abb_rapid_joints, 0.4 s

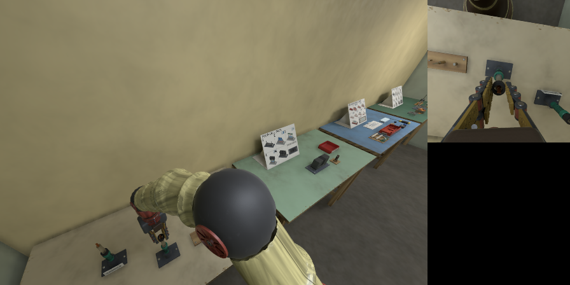R joints -40 5 29 99 0 46 -168, 421 332 204, 0 0 -100, -47 88 0, 26. Torso joints 244. Base. Camera 62 176 933, 80 -18 -57, -22 -98 0
MoveAbsJ [-40.4,5.2,29.4,99.1,-0.1,46.4,-167.8], vmax, fine, tool0;
g_MoveTo 26.0;
Set_torso [244.4];
Set_base [0.0,0.0,0.0];

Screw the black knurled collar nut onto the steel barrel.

MoveAbsJ [-40.3,5.6,29.6,99.0,0.0,46.0,-167.8], vmax, fine, tool0;
g_MoveTo 0.1;
